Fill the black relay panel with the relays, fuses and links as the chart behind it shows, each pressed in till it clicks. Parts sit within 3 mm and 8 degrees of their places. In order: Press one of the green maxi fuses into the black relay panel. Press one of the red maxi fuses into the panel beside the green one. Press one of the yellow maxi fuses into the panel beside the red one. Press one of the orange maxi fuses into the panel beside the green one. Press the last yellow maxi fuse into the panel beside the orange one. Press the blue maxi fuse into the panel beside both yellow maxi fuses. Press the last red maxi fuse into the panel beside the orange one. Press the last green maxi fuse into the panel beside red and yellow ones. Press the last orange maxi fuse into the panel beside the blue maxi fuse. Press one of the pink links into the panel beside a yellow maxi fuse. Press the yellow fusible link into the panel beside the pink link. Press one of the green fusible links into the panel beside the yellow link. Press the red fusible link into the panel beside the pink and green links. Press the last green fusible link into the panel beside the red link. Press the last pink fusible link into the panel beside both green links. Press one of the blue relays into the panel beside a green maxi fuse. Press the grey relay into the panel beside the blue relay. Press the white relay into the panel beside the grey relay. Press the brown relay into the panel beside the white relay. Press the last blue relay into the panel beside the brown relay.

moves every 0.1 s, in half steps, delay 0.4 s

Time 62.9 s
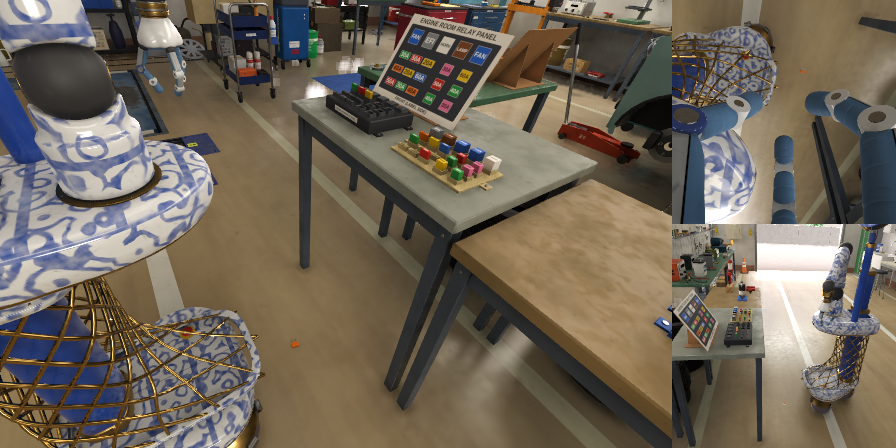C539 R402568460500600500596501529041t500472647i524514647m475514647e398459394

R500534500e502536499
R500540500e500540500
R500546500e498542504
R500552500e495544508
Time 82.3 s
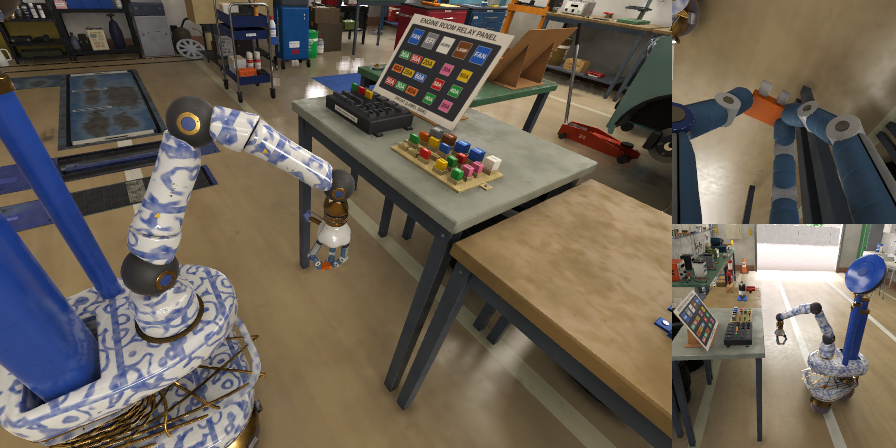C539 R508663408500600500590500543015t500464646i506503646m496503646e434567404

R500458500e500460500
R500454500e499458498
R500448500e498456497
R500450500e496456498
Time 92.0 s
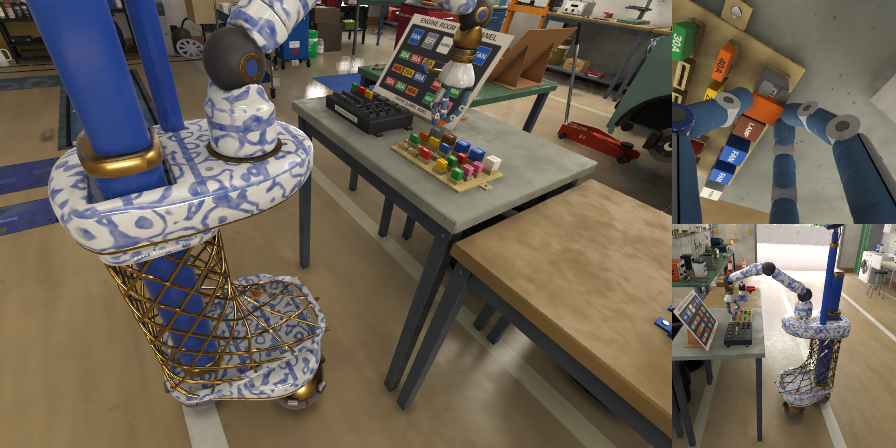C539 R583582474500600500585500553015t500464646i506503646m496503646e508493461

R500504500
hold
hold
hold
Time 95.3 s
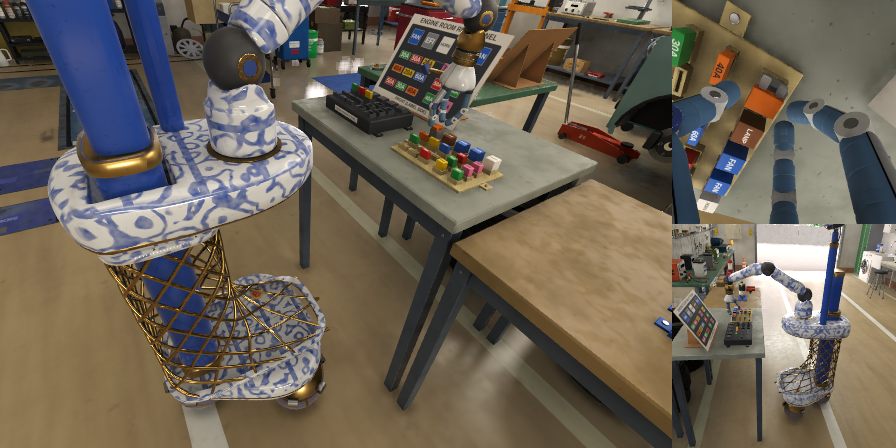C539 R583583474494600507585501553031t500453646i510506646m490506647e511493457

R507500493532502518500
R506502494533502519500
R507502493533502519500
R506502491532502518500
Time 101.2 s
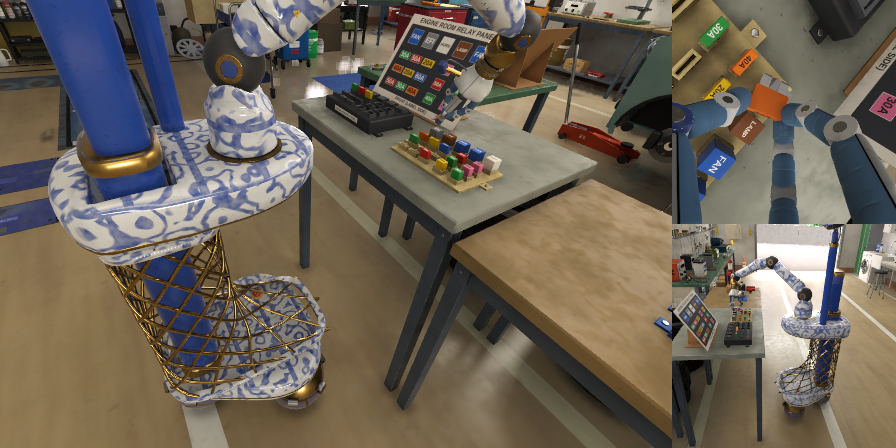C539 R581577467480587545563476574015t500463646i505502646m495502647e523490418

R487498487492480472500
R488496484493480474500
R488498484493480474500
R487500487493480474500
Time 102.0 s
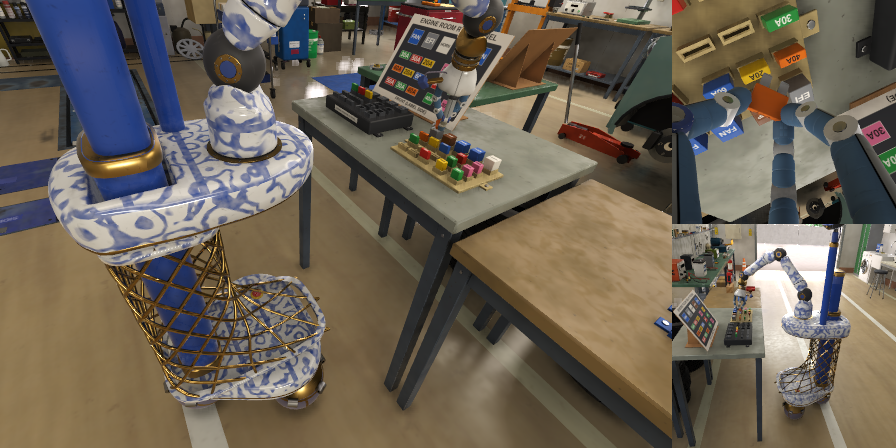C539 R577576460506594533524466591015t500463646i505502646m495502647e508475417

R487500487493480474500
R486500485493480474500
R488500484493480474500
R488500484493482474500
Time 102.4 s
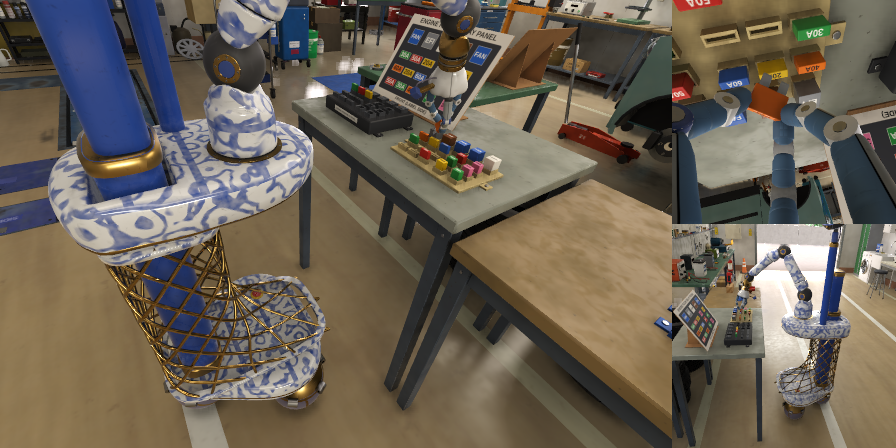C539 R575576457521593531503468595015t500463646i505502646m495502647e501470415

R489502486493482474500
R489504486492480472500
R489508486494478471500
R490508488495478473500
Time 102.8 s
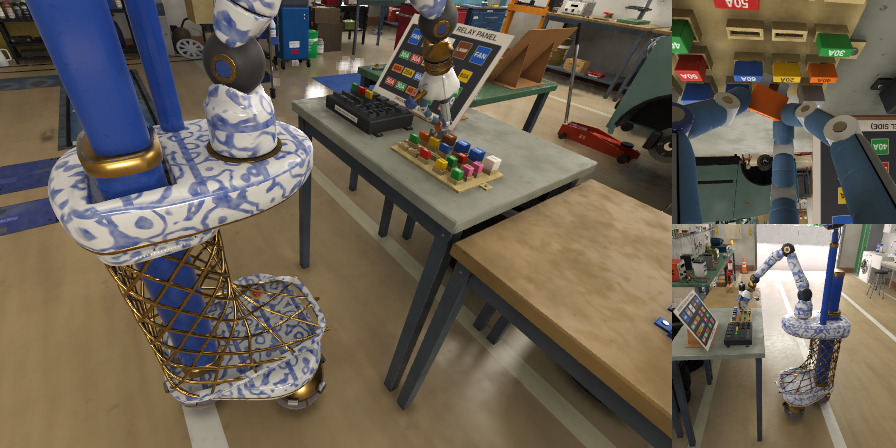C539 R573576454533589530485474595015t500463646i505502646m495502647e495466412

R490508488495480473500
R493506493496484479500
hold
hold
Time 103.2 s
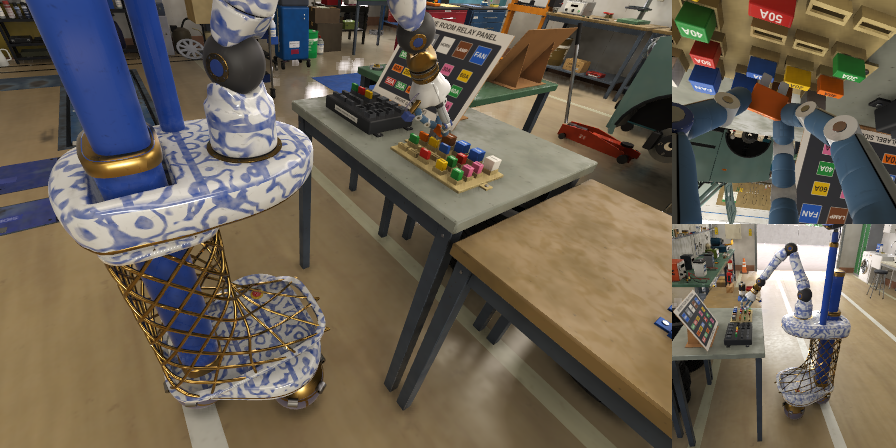C539 R571578450548581532464485592015t500463646i505502646m495502647e493466405

R500500500
hold
R497504495497494492500
R493508493494486480500
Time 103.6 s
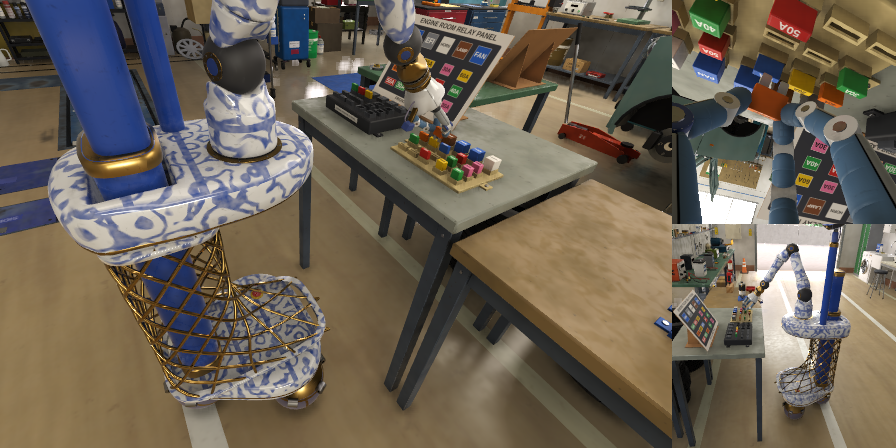C539 R570578449555576535454492588015t500463646i505502646m495502647e493467397

R493518493496486482500
R495532496499494491500
R499530498
R500514500
hold
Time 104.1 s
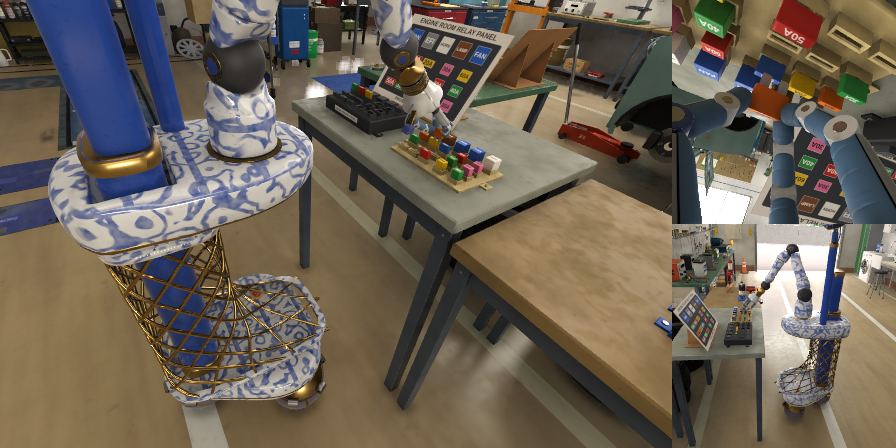C539 R569579448557574536451496587015t500463646i505502646m495502647e494468395

hold
hold
hold
R501508494506500499500
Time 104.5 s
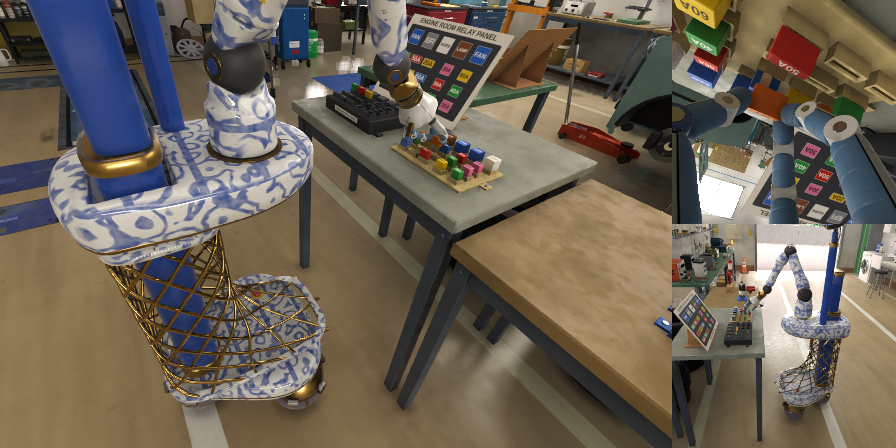C539 R569584448560571537447500585015t500463646i505502646m495502647e499472392

R502516492510500496500e520532450
R501514494508500497500e518526461
R499508498
R498506501
R500506500
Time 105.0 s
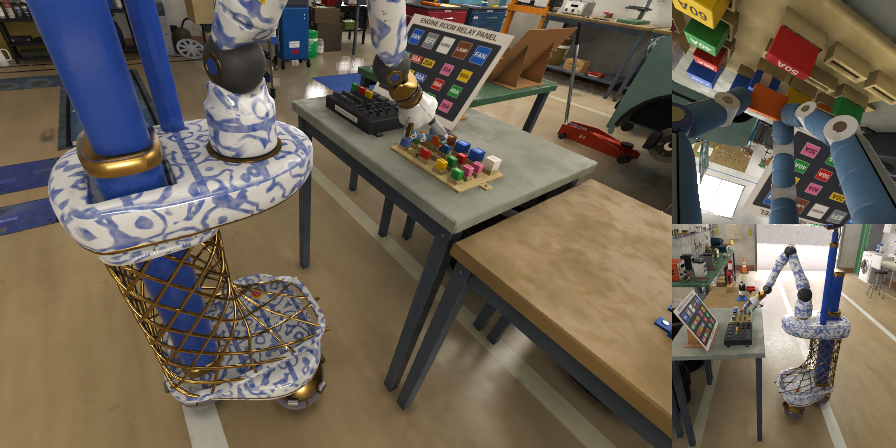C539 R569585447560570538447499585015t500463646i505502646m495502647e500473390

R500508500
R500506500
R500504500
hold
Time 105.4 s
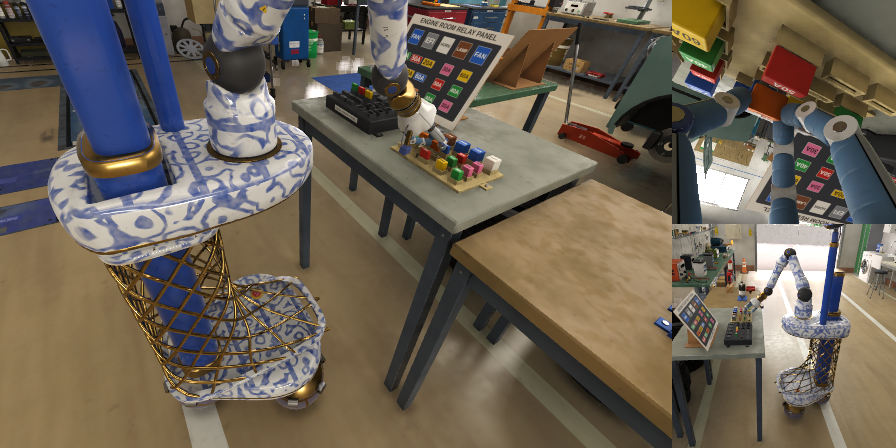C539 R569587447561568541447497585015t500463646i505502646m495502647e502477385

hold
hold
R500502500
R500504500
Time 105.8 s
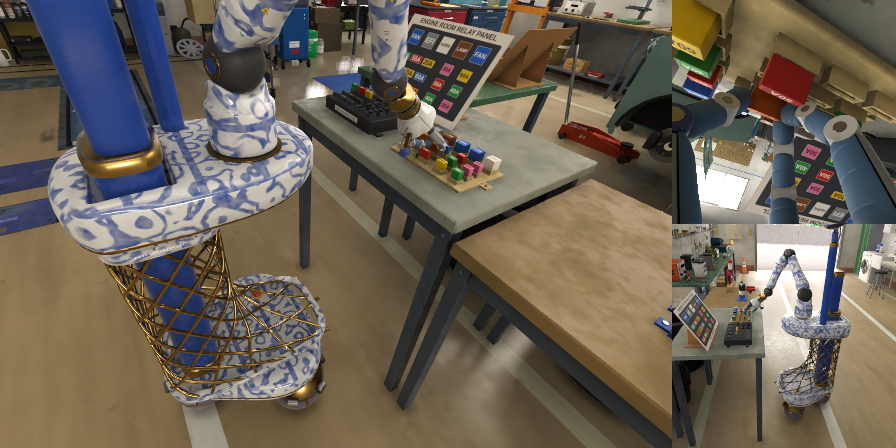C539 R569589447561568541447497585015t500463646i505502646m495502647e504478385

R500506500
R500506500
hold
hold
hold
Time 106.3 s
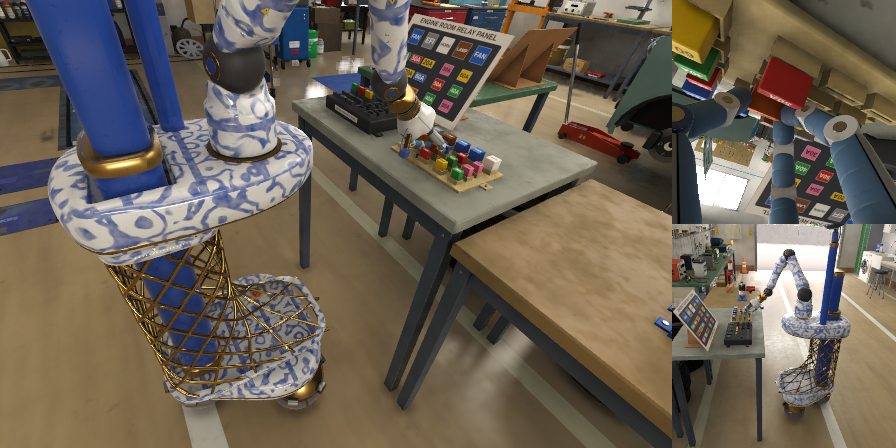C539 R569589447561568541447497585015t500463646i505502646m495502647e504478385

R500500500t500523492i471485476m529484475
Rt500517495i478488484m522488483
Rt500512497i483491489m517491489
Rt500509498i486493492m514492492
Rt500507498i488494493m511494493
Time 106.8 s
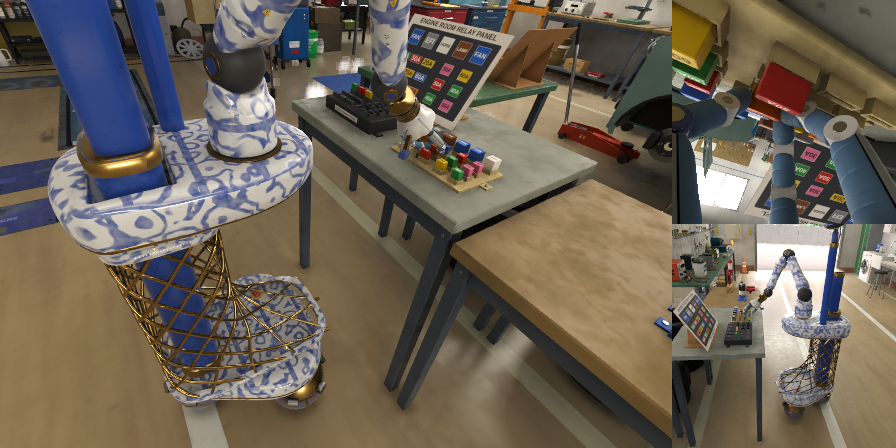C539 R569590447561568541447497585015t500463646i505502646m495502647e505479385

Rt500506499i490495494m510495494
Rt500497500i500501500m499501500
Rt500496501
Ri501501500m499501500
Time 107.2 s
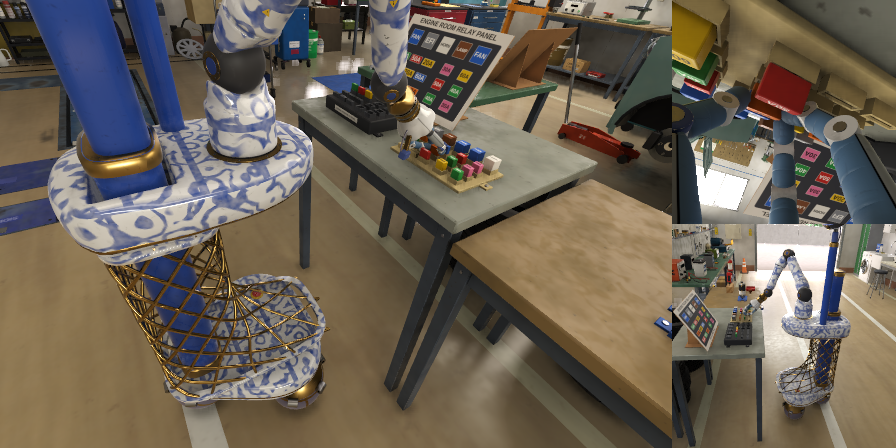C539 R569590447561568541447497585017t500462646i506502647m495503647e505479385

Rt500497500i501501500m499501500
hold
Ri501501500m499501500
Rt500498500
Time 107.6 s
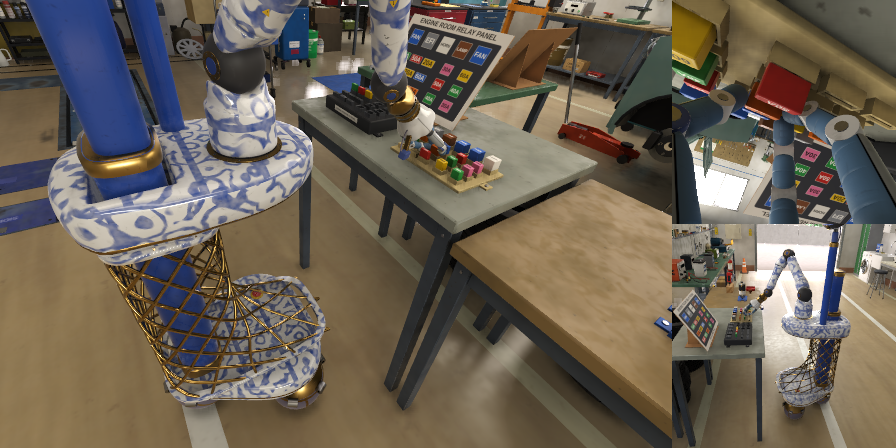C539 R569590447561568541447497585022t500459647i507503648m493504648e505479385

Rt500497500
Ri501501500m499501500
Rt500498500
hold
Ri501501500m499500500
Rm499500500
R500498500i501501499m499500499
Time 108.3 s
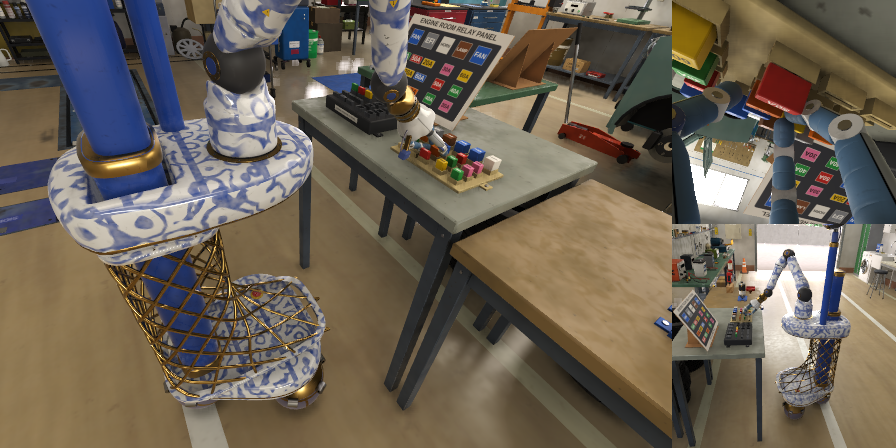C539 R569590447561568541447497585028t500454647i509505648m491505648e505479385

R500486500
R500474500501502502500
R500478500503514508500
R502490499502526515500
R503496501503530520500
R503496501503530520500
R503494501503532520500
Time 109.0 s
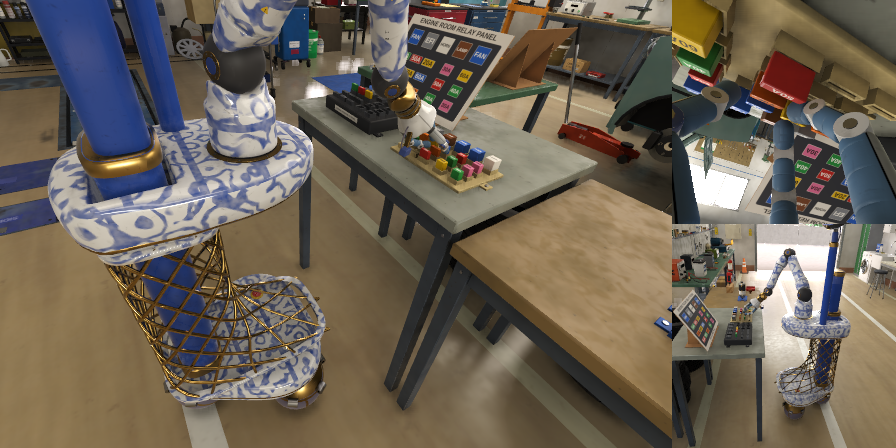C539 R569587447561568541448496585030t500454647i510506647m490505647e502477386

R503494501503532520500
R503496501502530518500
R502496499502530518500
R503496501502528518500
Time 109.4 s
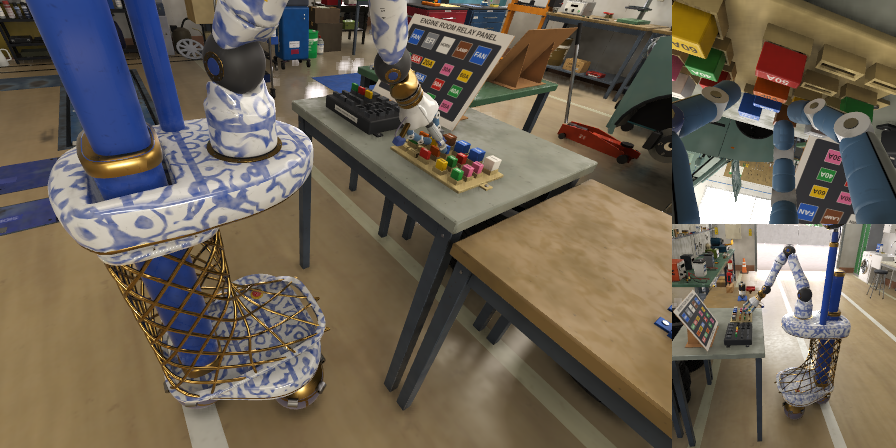C539 R569586446559575530467488594030t500454647i510506647m490505647e500471397

R502498499501526516500
R502498499502524515500
R503496501502524515500
R503498501502524515500
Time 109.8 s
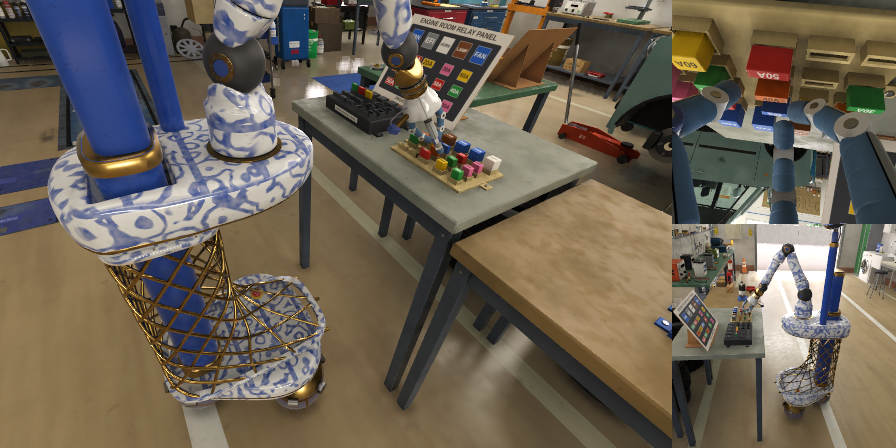C539 R570585446554582519492483598030t500454647i510506647m490505647e496467411

R504498500500526514500
R507500496501528516500
R508498497501528516500
R506500499502530518500
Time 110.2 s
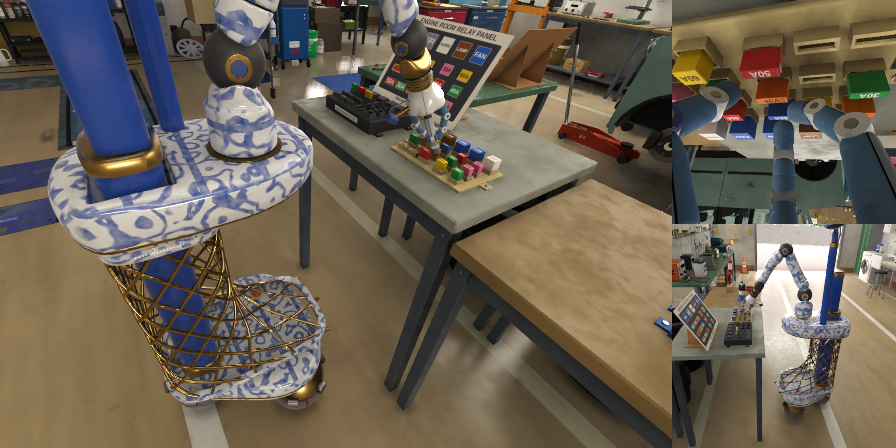C539 R570585446546588512512480597030t500454647i510506647m490505647e491466431

R506500499502530518500
R505500497502528518500
R505500497502528518500e514530538
R506500499503528517500
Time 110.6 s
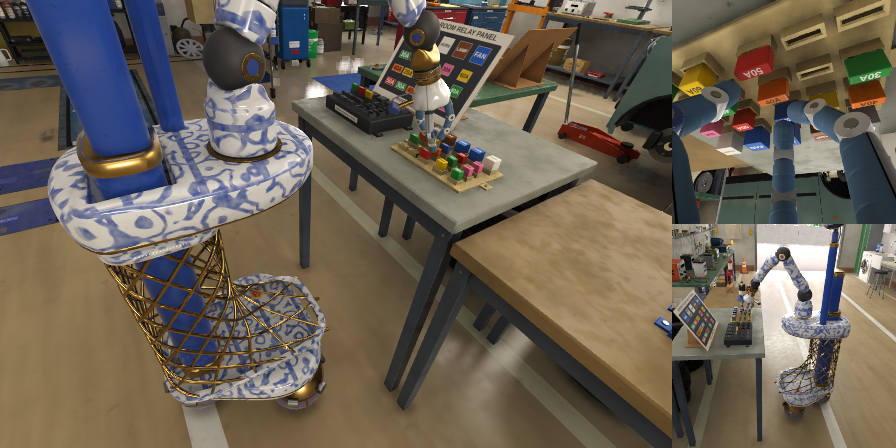C539 R571584446537593506533481593030t500454647i510506647m490505647e489470447

R507500500503528517500
R508500497503528517500
R508500497503528517500
R506500499503528517500
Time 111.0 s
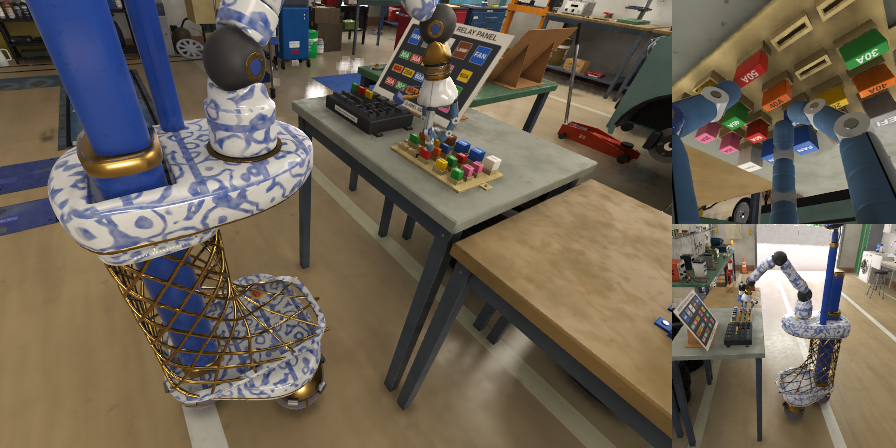C539 R572584446525597500555486583030t500454647i510506647m490505647e491476456

R506500499503528517500
R506500499503528517500
R504500500503520512500
hold
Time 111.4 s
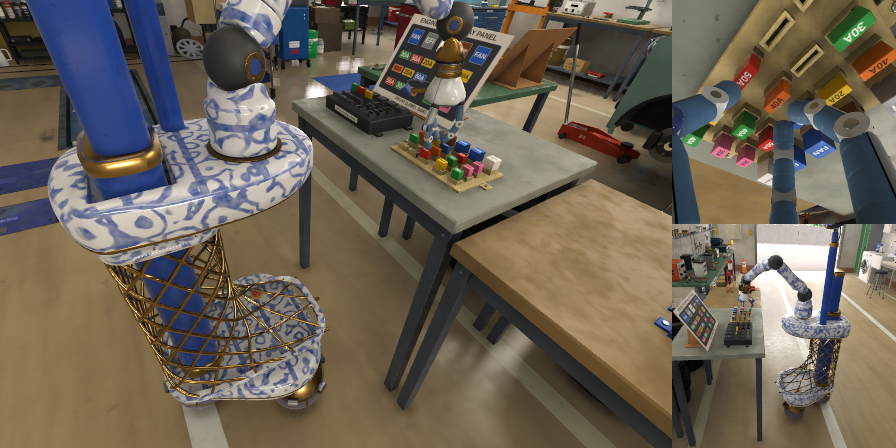C539 R573584446512599499572492569030t500454647i510506647m490505647e496482460

hold
hold
Rt500503500
Rt500518501
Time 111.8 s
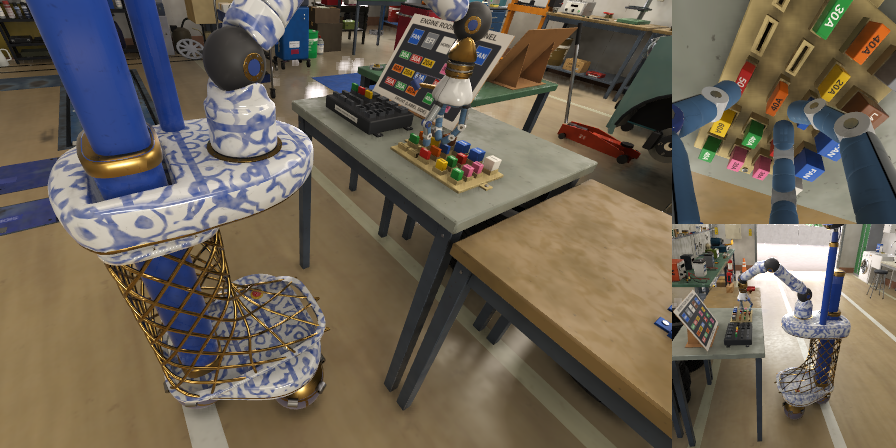C539 R573584446501600499584499554030t500454647i510506647m490505647e502486461

Rt500518500
Rt500517500
Rt500508499
hold
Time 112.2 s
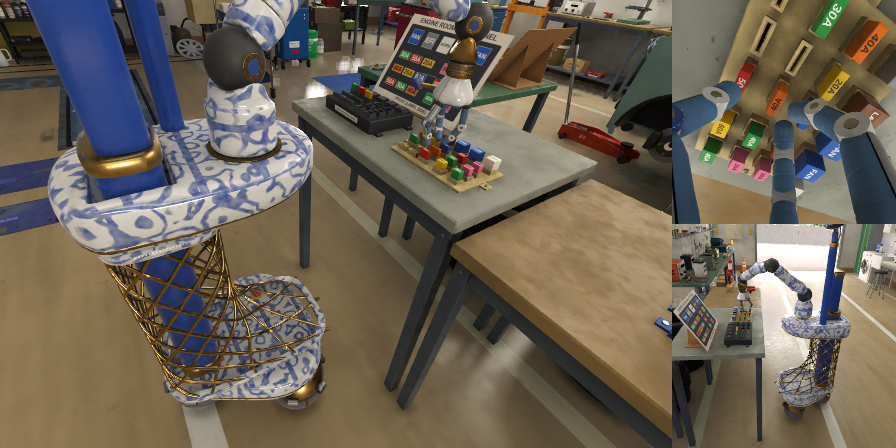C539 R573584446500600500585500553029t500455647i510506647m490505647e502487460

hold
hold
hold
R499500498500522500500e500510512
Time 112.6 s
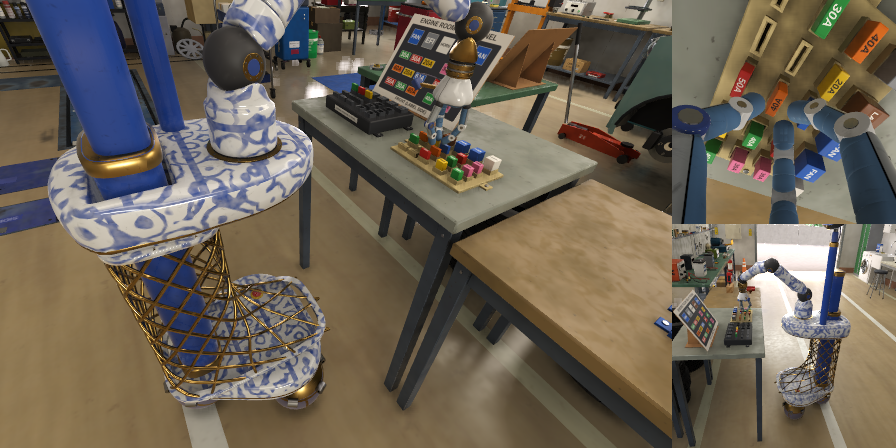C539 R573584446500600500585500553017t500474647i510506647m490505647e502487460

R499500498500546500500
R499500498500566500500
R498500497500582500500
R498500497500588500500e497522525
R496500498500590500500
R496500498500592500500
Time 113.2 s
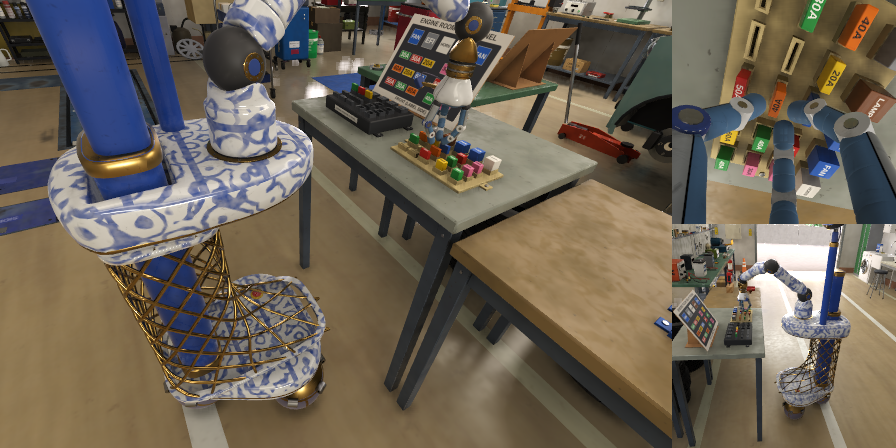C539 R573584446500600500595500532016t500475647i510506647m490505647e501488462

R496498498500590500500e496524524
R498498497500590500500
R497500499498590501500
R498500497498590501500
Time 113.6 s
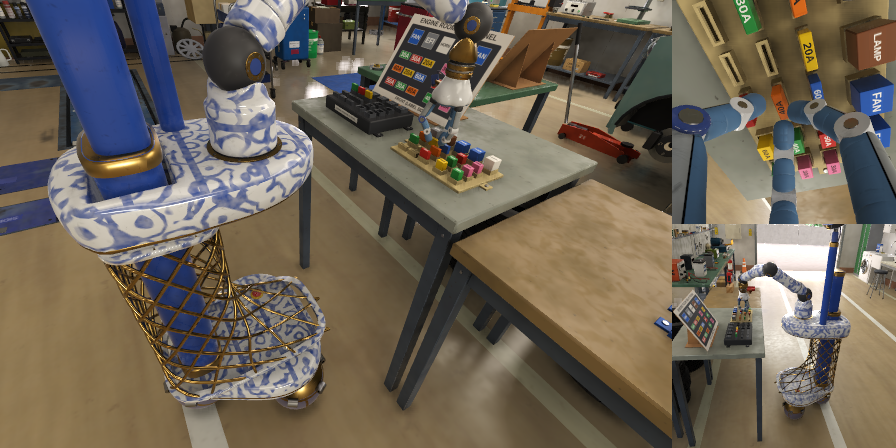C539 R573584445500600500597500474016t500475647i510506647m490505647e501492467

R498500497499592498500e497526521
R496500498499592498500
R496500498500592500500
R497500495500590500500e501524516
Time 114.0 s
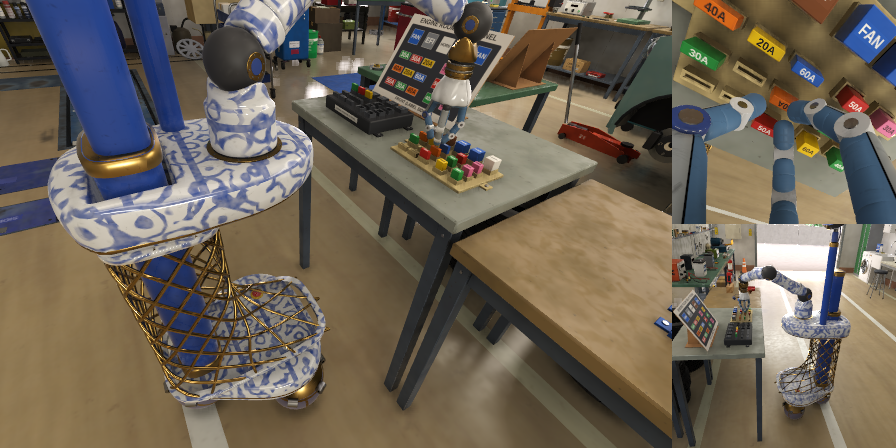C539 R572584445500600500559500419016t500475647i510506647m490505647e500497472

R497500495500590500500
R497500499500590500500
R497500499500588500500e499524513
R496500498498572501500
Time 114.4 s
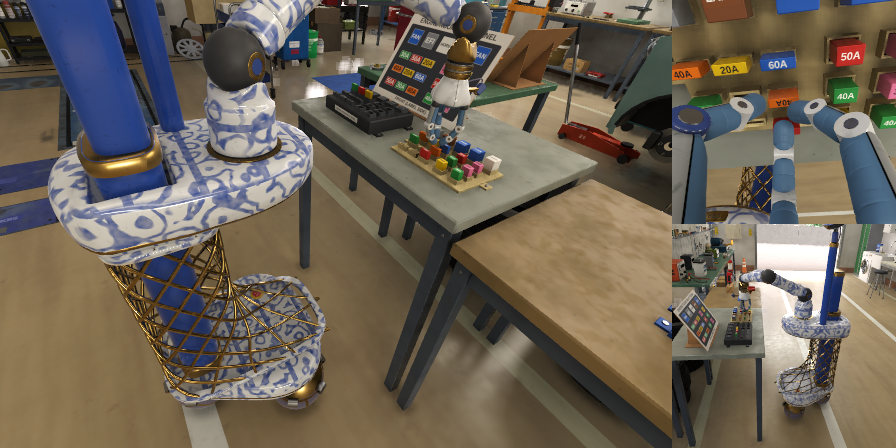C539 R571584444500600500485500401016t500475647i510506647m490505647e500502475

R499500498500554500500
R501500497500530500500
hold
hold
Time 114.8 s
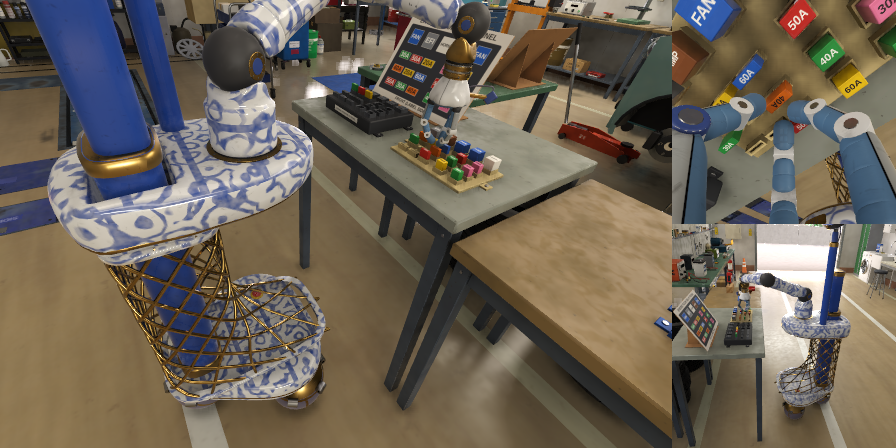C539 R571584443500600500432500426016t500475647i510506647m490505647e500507478

R498506501
R498514501500496500500
R500520500
R500520500
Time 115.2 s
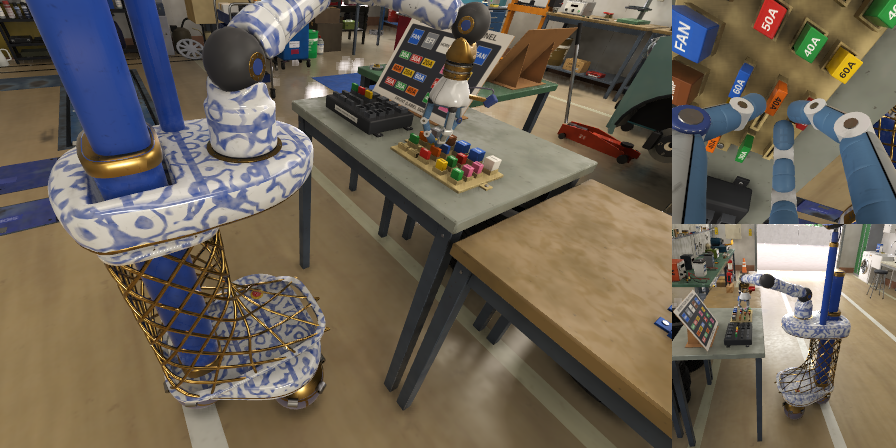C539 R571584443500600500416500446016t500475647i510506647m490505647e500509479

R500518500
R500514500e501514506
R500508500
hold
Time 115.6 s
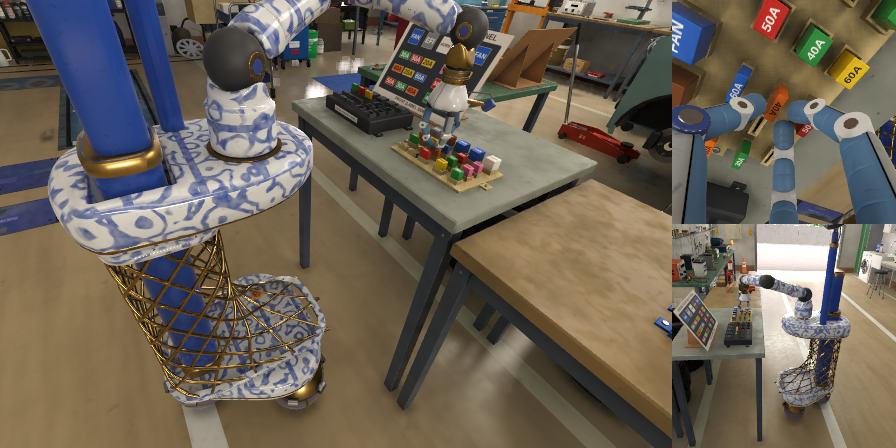C539 R571587443500600500417500445016t500475647i510506647m490505647e500509479

hold
hold
Rt500505500i496497500m505497500
hold
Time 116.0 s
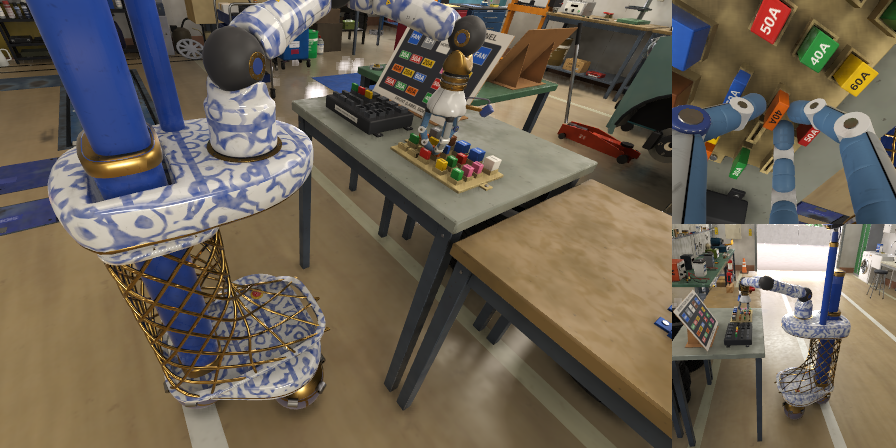C539 R570590444500600500417500444016t500475647i510506647m490505647e501512480

Rt500505500i495497500m505497500
R502500499t500505500i495497499m504498499
Rt500501500i497499499m502499499
Rt500510495i486492490m515492490
Rt500520489i474485479m527485478
Rt500527483i467481468m534481467
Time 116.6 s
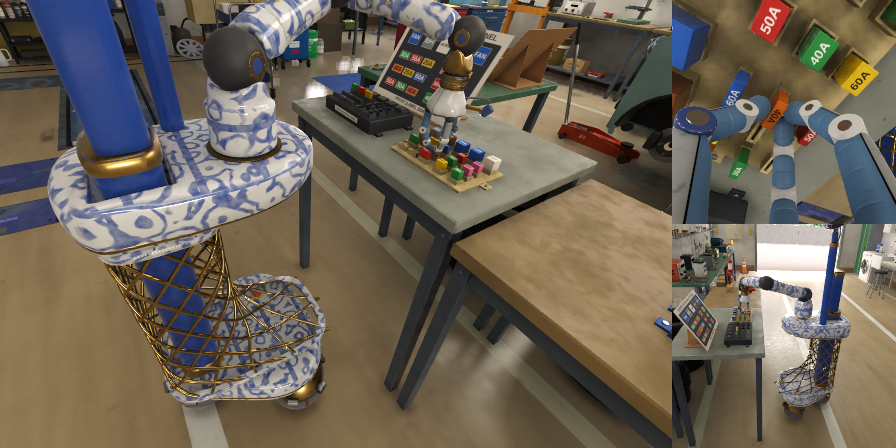C539 R570590444500600500417500444008t500479647i508504647m493503648e501512480

Rt500526484i468482469
R500498500
R500488500t500525485m533482469
R500476500
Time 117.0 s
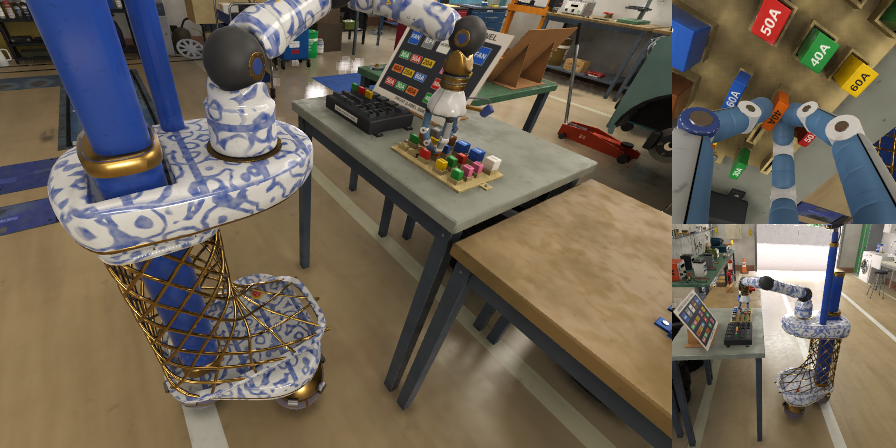C539 R571590443500600500417500444004t500482646i505503646m495502647e501512480

R500460500
R500446500
R500434500
R500434500e490476492
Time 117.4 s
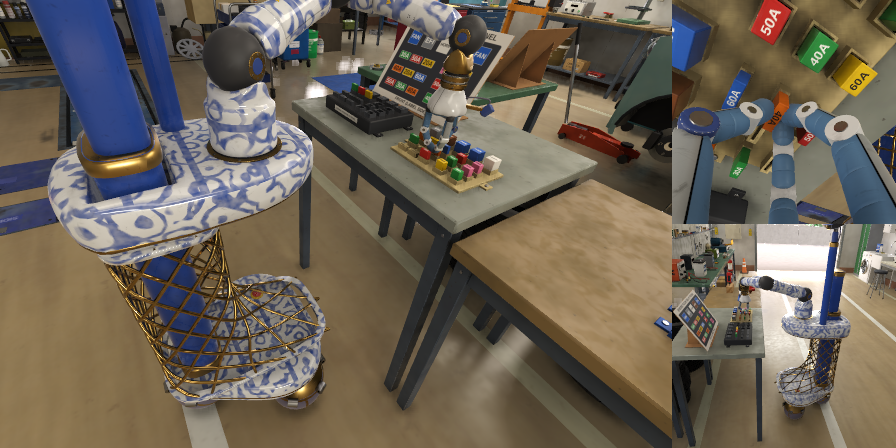C539 R571589443500600500417500444003t500483645i505502646m495502646e501511480

R500454500
R499480503
R494494513500490500500
R488498522500478500500
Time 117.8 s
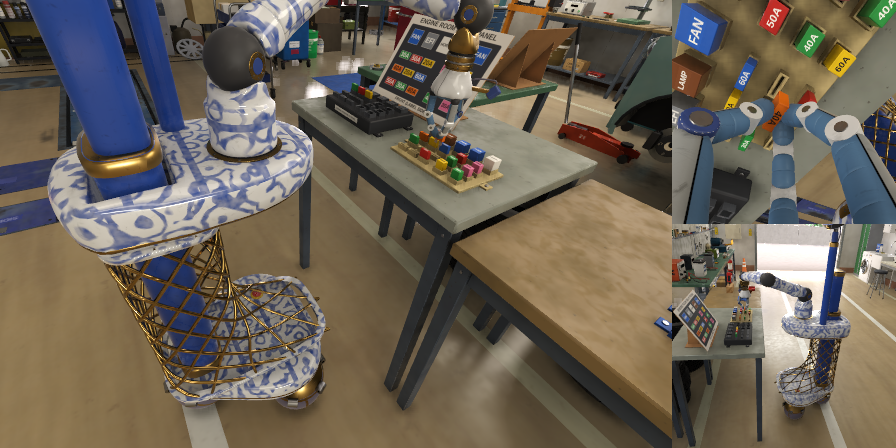C539 R571578443500600500417500445003t500483645i505502646m495502646e499505478

R485498526500474500500
R484498527500474500500
R484498527500472500500
R483498529500470500500
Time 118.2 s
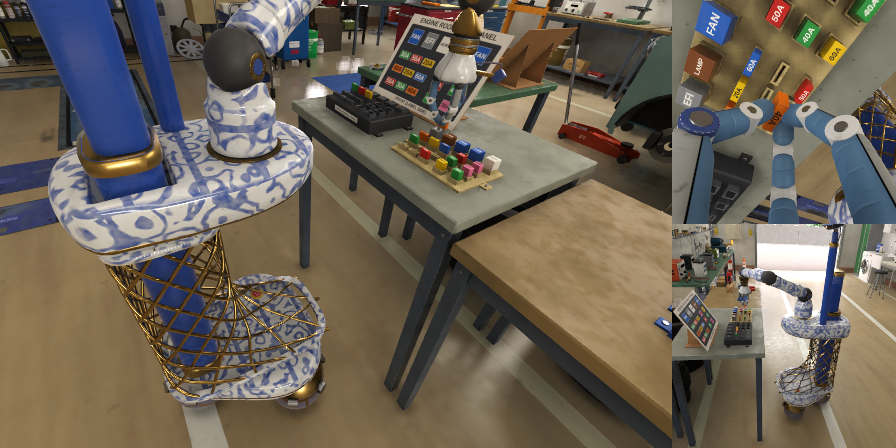C539 R570571445500600500418500442002t500483645i505502646m495502646e497503478

R481500531501470502500e477498512
R482500532501472502500e477498512
R482500532500472500500
R481500531500470500500
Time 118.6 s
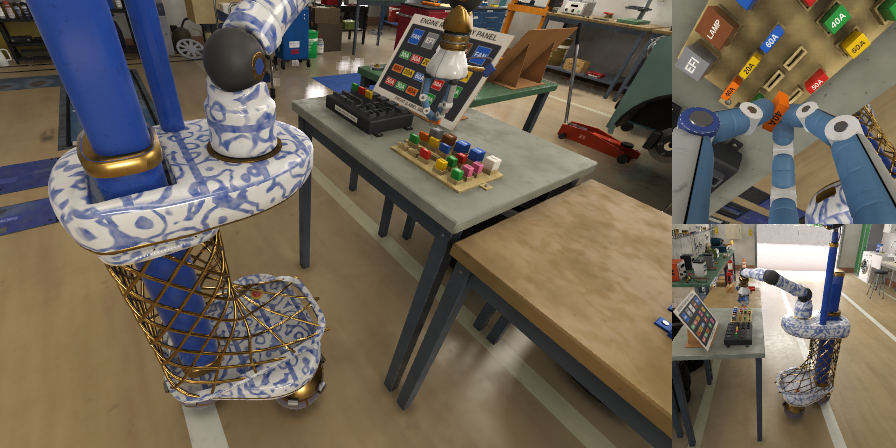C539 R567571450501600500432500427002t500483645i505502646m495502646e492501480

R483500529500470500500
R483498529500470500500
R481498531500470500500
R481500531500470500500
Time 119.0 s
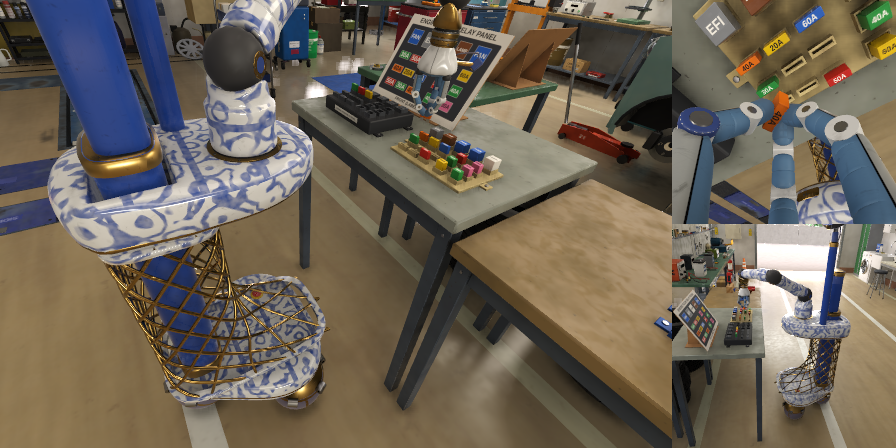C539 R563571457500600500450500414002t500483645i505502646m495502646e486499482

R483500529500472500500
R481500531500472500500e477498505
R481500531501470502500
R482500532501470502500
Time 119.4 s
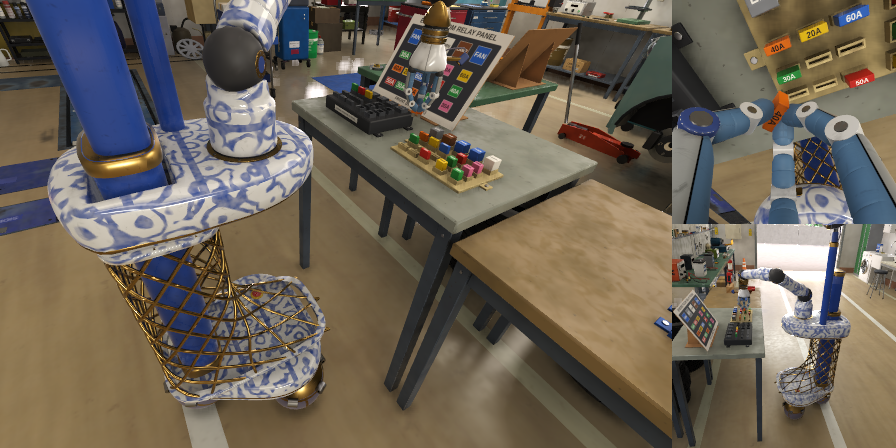C539 R559571463501600500468500405002t500483645i505502646m495502646e481497483

R484498531500470500500
R483498529500470500500
R481500531500470500500
R483500529500472500500
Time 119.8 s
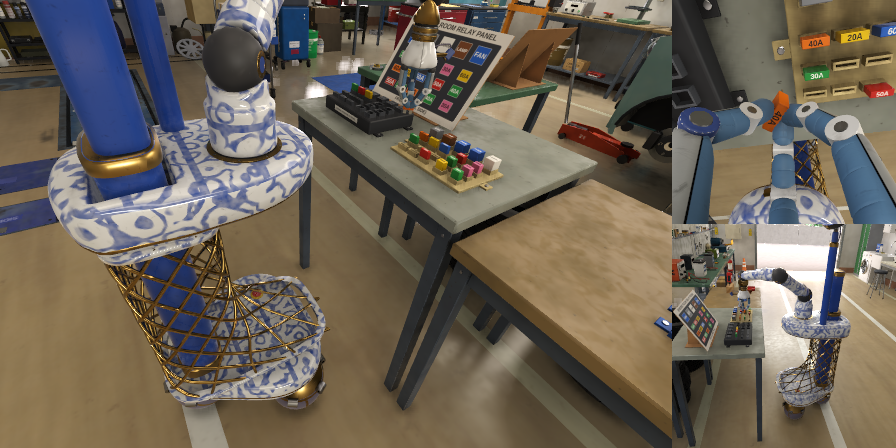C539 R554571471501600500492500400002t500483645i505502646m495502646e476496483

R481500531500470500500
R481500531500470500500e480498503
R481498531500472500500e482500504
R482498532500470500500
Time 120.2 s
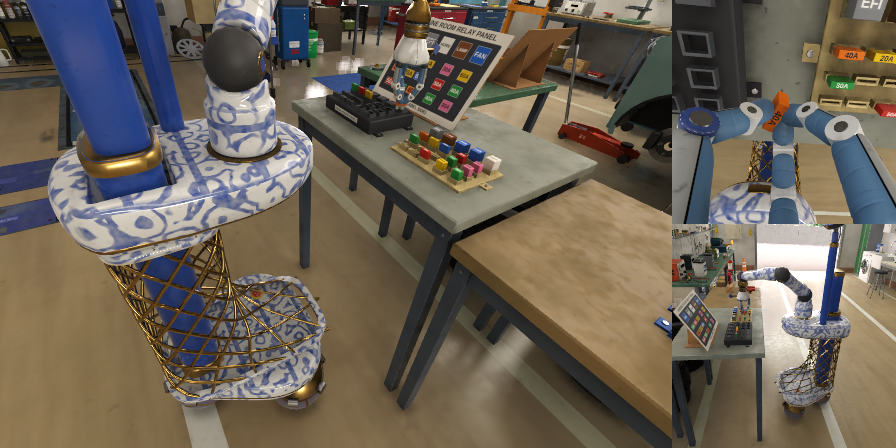C539 R551571477501600500515499401002t500483645i505502646m495502646e471494483

R484500531501470502500
R483500529501472502500
R483500529500470500500
R482500528502472499500
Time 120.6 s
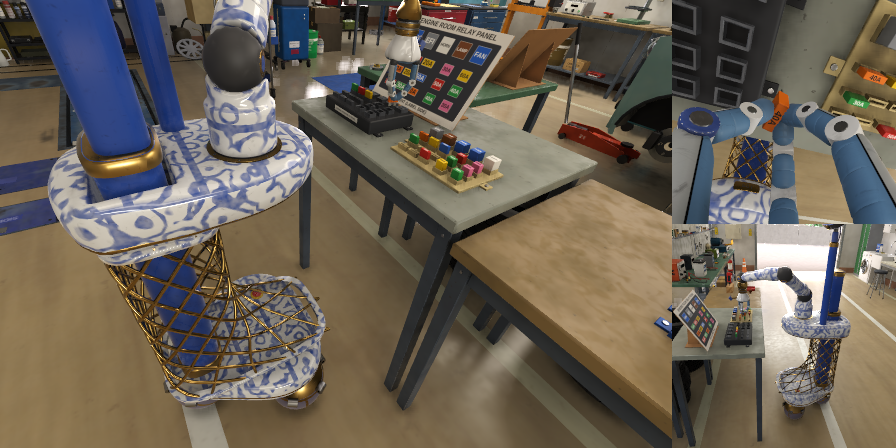C539 R546571484501600499537499407002t500483645i505502646m495502646e467493483

R489500516502484499500
hold
hold
hold
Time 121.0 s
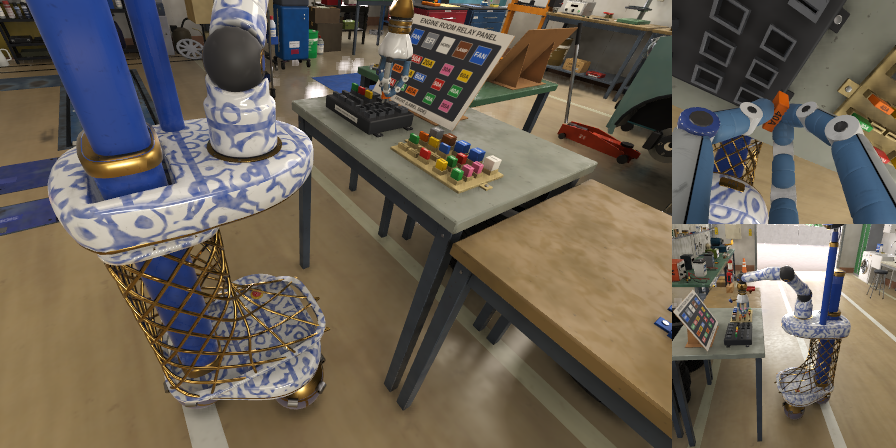C539 R543571490500600499554499416002t500483645i505502646m495502646e464491483

R492498514500488500500
R485498526498474501500
R481500531498470501500e489502502
R482500532500470500500e487502501
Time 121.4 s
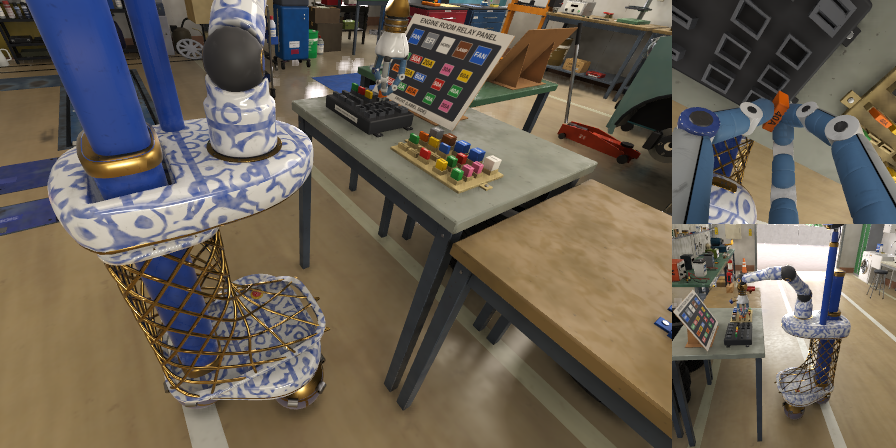C539 R541571493501600500563499422002t500483645i505502646m495502646e463491482

R483500529502470499500e490498499
R483500529501470502500
R481500531501470502500
R483500529500472500500
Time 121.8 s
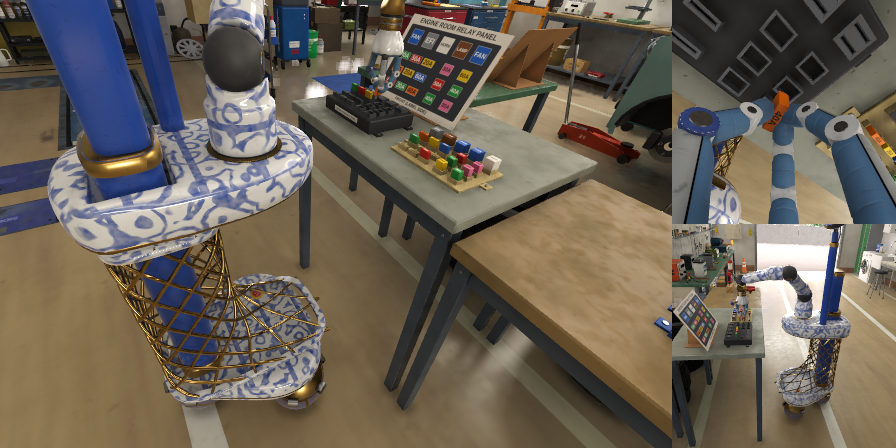C539 R538571498501600499576499435002t500483645i505502646m495502646e461490482

R483498529500472500500
R482498532500470500500
R482500532502470499500
R481500531503470501500
